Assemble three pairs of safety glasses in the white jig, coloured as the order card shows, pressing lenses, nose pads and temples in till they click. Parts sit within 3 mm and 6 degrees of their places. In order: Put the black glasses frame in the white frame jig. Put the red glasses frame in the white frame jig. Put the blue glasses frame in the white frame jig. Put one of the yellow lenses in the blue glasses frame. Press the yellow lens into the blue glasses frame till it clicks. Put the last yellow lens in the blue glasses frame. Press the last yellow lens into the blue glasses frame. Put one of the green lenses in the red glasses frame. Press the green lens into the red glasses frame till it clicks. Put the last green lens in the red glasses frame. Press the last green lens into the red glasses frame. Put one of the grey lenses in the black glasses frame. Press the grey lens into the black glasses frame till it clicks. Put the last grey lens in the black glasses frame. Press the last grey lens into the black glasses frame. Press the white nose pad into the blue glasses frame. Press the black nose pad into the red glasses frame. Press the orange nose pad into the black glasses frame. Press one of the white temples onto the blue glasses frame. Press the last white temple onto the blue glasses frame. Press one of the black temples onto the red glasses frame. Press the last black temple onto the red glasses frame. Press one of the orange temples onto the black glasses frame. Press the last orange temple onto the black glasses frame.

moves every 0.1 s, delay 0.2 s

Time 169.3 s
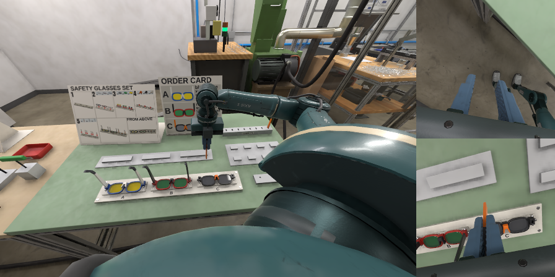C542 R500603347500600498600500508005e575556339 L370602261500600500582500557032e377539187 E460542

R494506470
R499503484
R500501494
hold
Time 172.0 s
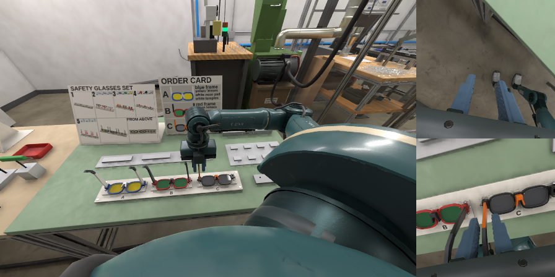C542 R494611328500600498600500508020e568563340 L370602261500600500582500557032e377539187 E460542

R512485535
R524485538
R534488536
R542491533
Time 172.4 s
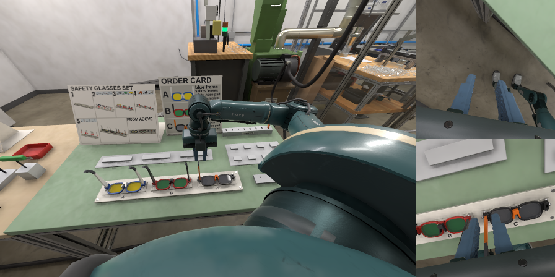C542 R496606340500600498600500508020e571559340 L370602261500600500582500557032e377539187 E460542

R545494530
R546496528501500500500
R548496527
R548496525501500500500
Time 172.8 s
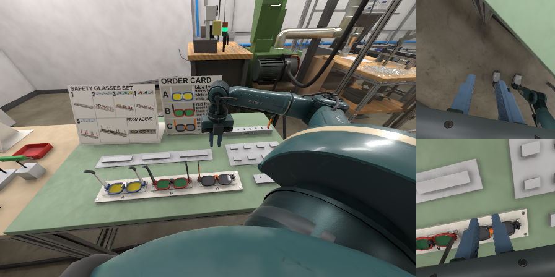C542 R513602354500600498600500508020e584552335 L370602261500600500582500557032e377539187 E460542

R548496525
R548497526
R548497526501500500500
R548497525
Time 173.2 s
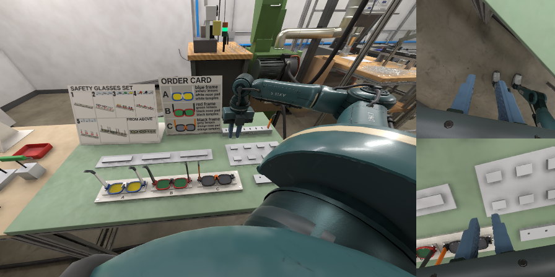C542 R533600365500600498600500509020e597543326 L370602261500600500582500557032e377539187 E460542

R548496526
R548496526501499500500
R548497526
R548497527
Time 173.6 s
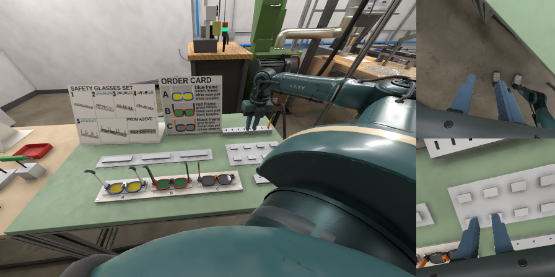C542 R551599374500600499600500509020e602537319 L370602261500600500582500557032e377539187 E460542

R547497528
R545497531501500499500
R542497536
R535498541502500499500
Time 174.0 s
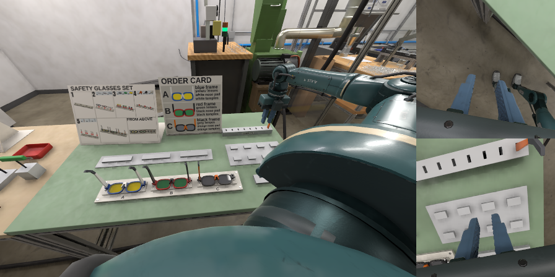C542 R574597386500600499600501510020e604535318 L370602261500600500582500557032e377539187 E460542

R527499544
R516500539e463519533
R506501531
R500499519
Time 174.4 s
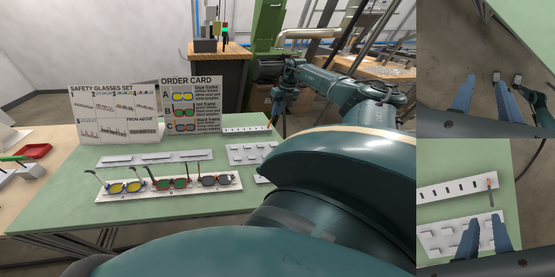C542 R590596402500600500600500510020e595544327 L370602261500600500582500557032e377539187 E460542

hold
R500500502
R500500501
hold
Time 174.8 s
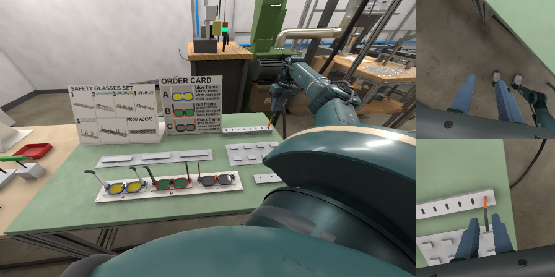C542 R592596410500600500600500509020e585546335 L370602261500600500582500557032e377539187 E460542

hold
hold
R499512499500501500500
R499524499
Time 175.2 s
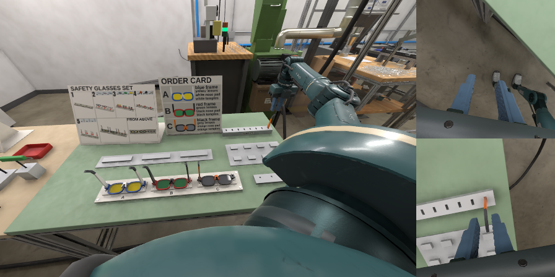C542 R592596410500600500600500509020e584546335 L370602261500600500582500557032e377539187 E460542

R500534499500502501500
R499536500
R499531499
R500521500
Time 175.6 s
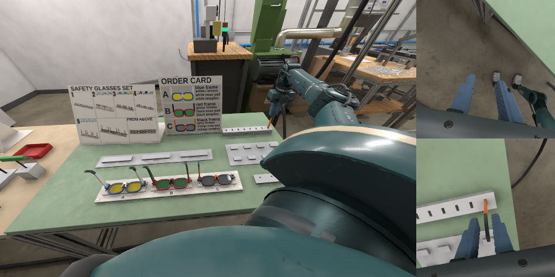C542 R591603410500600500600500509020e585549335 L370602261500600500582500557032e377539187 E460542

R500510500
R499503500
hold
R501500500500500500480
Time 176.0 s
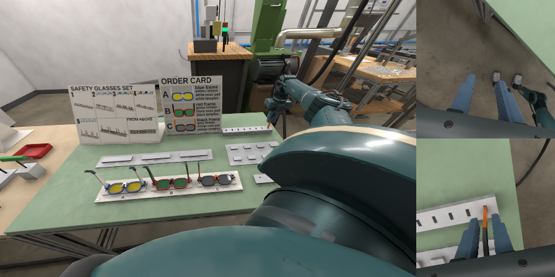C542 R591614409500600500600500508020e584552335 L370602261500600500582500557032e377539187 E460542

hold
hold
hold
hold
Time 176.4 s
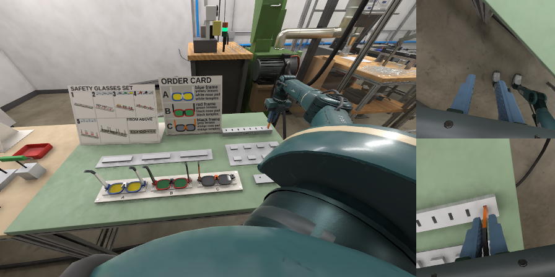C542 R592614409500600500600500508007e584552335 L370602261500600500582500557032e377539187 E460542

hold
R499493500
R499485500
R499478499500500500500
R500475497
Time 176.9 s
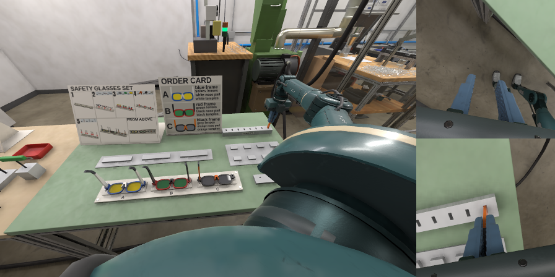C542 R592613409500600500600500508005e584552335 L370602261500600500582500557032e377539187 E460542

R502477484
R502483469
R498490456
R489496450
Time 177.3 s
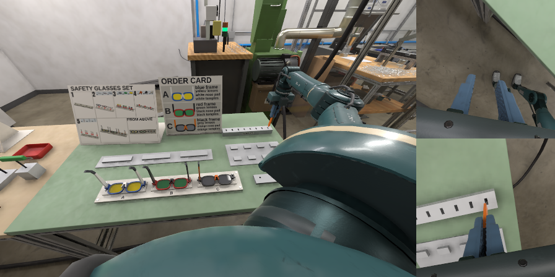C542 R591604407500600501600500508005e589548332 L370602261500600500582500557032e377539187 E460542

R476500451498500501500
R466501455
R460502461
R458502464e505493491
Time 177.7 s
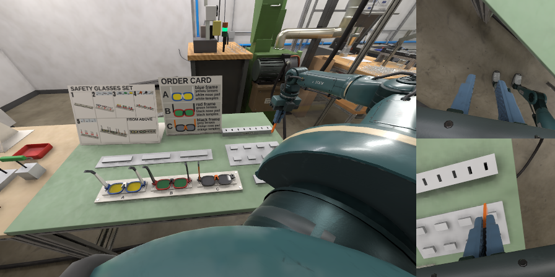C542 R587601389501600501600499508005e604534317 L370602261500600500582500557032e377539187 E460542

R456501467
R455501469499500500500
R455501469
R455501469
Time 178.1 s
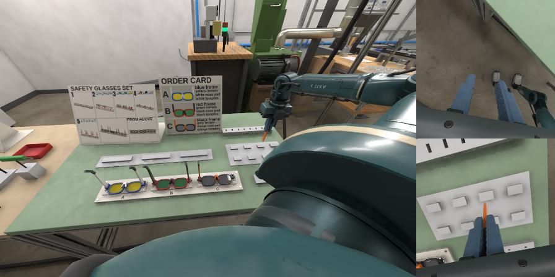C542 R570601374500600501600500508005e607529311 L370602261500600500582500557032e377539187 E460542

R456501469
R457502469
R458502467
R459503464
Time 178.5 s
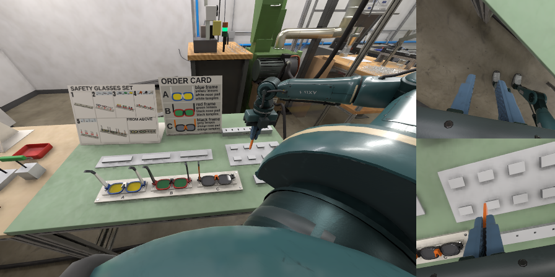C542 R550602361501600501600499508005e606531314 L370602261500600500582500557032e377539187 E460542

R465504461499500500500
R471506459
R482506464
R491506472
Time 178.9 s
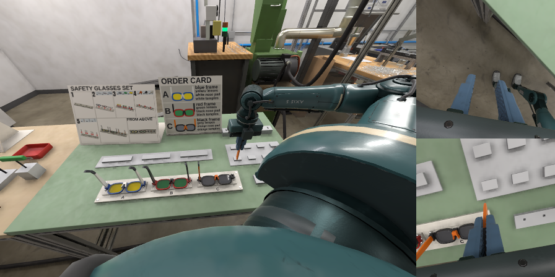C542 R533603347501600500600499508005e602537320 L370602261500600500582500557032e377539187 E460542

R498504484
hold
hold
hold
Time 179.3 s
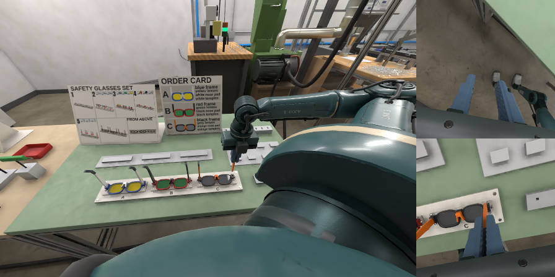C542 R528606335500600500600500508005e601539322 L370602261500600500582500557032e377539187 E460542

hold
R501503494
R501507489
R501507491
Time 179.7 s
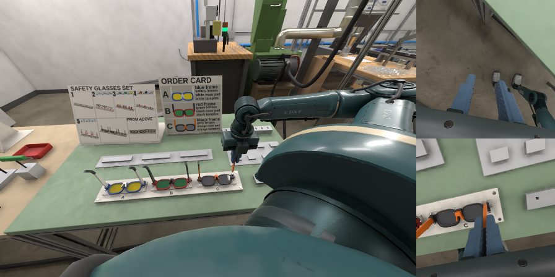C542 R528606335500600500600500508005e601539321 L370602261500600500582500557032e377539187 E460542

R500504497
R500503500
R500504500
R500505500
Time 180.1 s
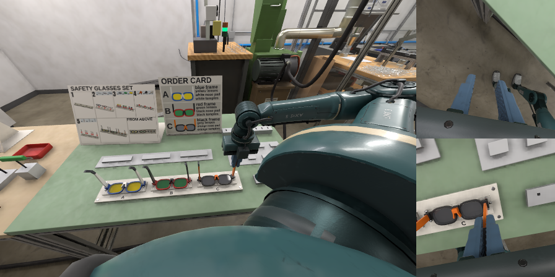C542 R529608332500600500600500508005e601538321 L370602261500600500582500557032e377539187 E460542

R500506500
R500505500
R500504500
hold
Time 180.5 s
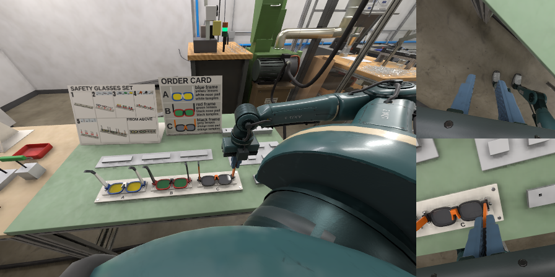C542 R529610332500600500600500508005e601539321 L370602261500600500582500557032e377539187 E460542

hold
R500502500
R500501500500500500515
hold
hold
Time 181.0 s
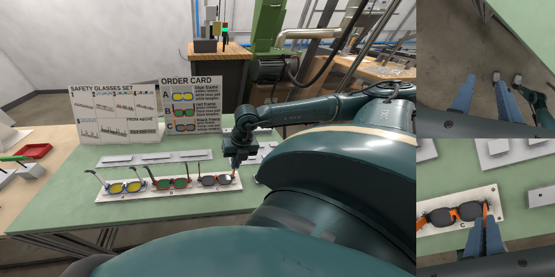C542 R529610332501600500600499508005e601539322 L370602261500600500582500557032e377539187 E460542

hold
hold
hold
R499495510
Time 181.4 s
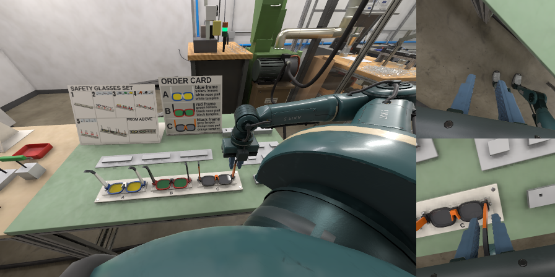C542 R529610332501600500600499508020e601539322 L370602261500600500582500557032e377539187 E460542

R498491521
R500486529
R504481534
R511477537
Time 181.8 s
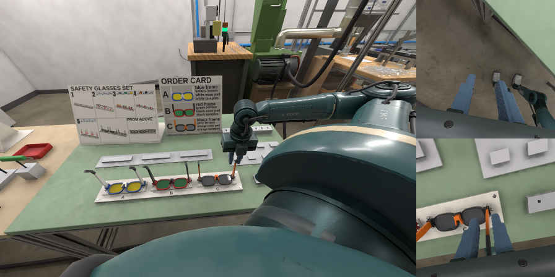C542 R528608337501600500600499508020e600540322 L370602261500600500582500557032e377539187 E460542

R518474539500500501530
R523474538
R525475535
R523478530
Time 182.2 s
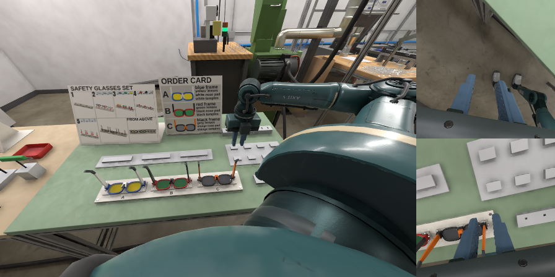C542 R534598353500600499600500508026e601538321 L370602261500600500582500557032e377539187 E460542

R519483523
R512490513501499499500
hold
hold
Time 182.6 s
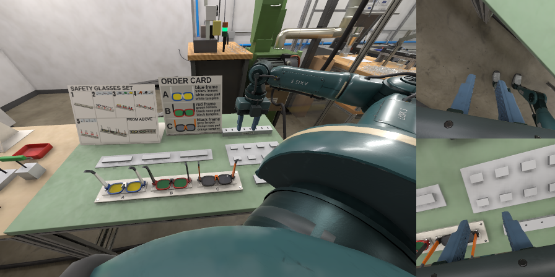C542 R543590364500600499600501508050e603535319 L370602261500600500582500557032e377539187 E460542

hold
hold
hold
hold
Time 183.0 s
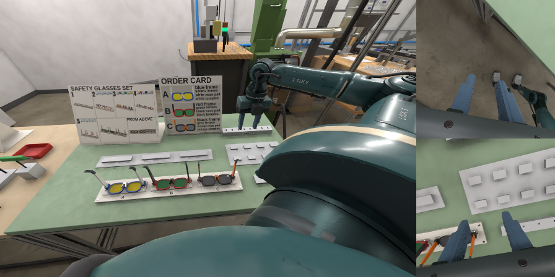C542 R543589364500600500600500508050e603535319 L370602261500600500582500557032e377539187 E460542

hold
hold
hold
hold
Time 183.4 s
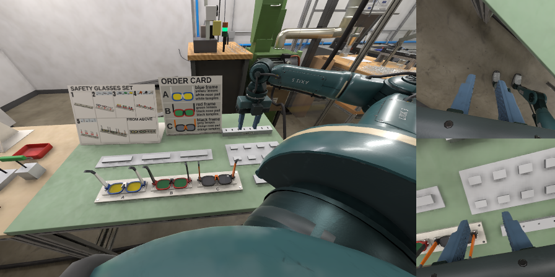C542 R543589364500600500600500508050e603535319 L370602261500600500582500557032e377539187 E460542

done
